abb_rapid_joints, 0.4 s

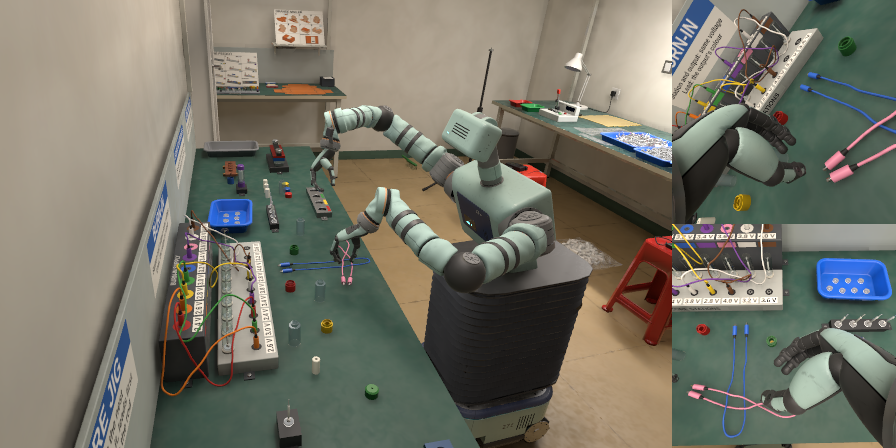R joints 140 77 -99 92 142 -83 114, 612 -165 219, -18 67 -72, 72 -41 -56, 30, tips 12 18 104, 20 61 105, 6 60 105. L joints 101 51 -57 107 91 -105 95, 614 64 90, 1 4 -100, -98 21 0, 21, tips 13 -22 105, 20 -56 106, 5 -56 106. Torso joints 72. Base. Camera 978 1099 747, -27 -85 -45, -96 28 5
T_ROB_R: MoveAbsJ [140.4,76.6,-98.7,92.5,142.2,-83.3,113.6], vmax, fine, tool0;
T_ROB_R: g_MoveTo 30.1;
T_ROB_R: Set_thumb [12.4,17.9,104.2];
T_ROB_R: Set_index [20.2,60.7,105.3];
T_ROB_R: Set_middle [5.6,60.4,105.1];
T_ROB_L: MoveAbsJ [100.8,51.5,-57.1,106.8,91.4,-105.3,94.6], vmax, fine, tool0;
T_ROB_L: g_MoveTo 21.5;
T_ROB_L: Set_thumb [12.8,-22.1,104.8];
T_ROB_L: Set_index [20.3,-56.1,105.9];
T_ROB_L: Set_middle [5.0,-56.2,105.7];
Set_torso [71.5];
Set_base [0.0,0.0,0.0];

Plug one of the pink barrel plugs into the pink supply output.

T_ROB_R: MoveAbsJ [140.3,76.7,-99.0,92.3,142.7,-82.8,115.5], vmax, fine, tool0;
T_ROB_R: g_MoveTo 30.3;
T_ROB_R: Set_thumb [12.6,17.6,104.2];
T_ROB_R: Set_index [20.1,60.8,105.2];
T_ROB_R: Set_middle [5.6,60.4,105.0];
T_ROB_L: MoveAbsJ [100.6,50.5,-57.4,106.2,90.8,-104.9,94.3], vmax, fine, tool0;
T_ROB_L: g_MoveTo 21.7;
T_ROB_L: Set_thumb [12.1,-21.3,104.9];
T_ROB_L: Set_index [20.2,-56.7,105.4];
Set_base [0.1,0.0,0.0];
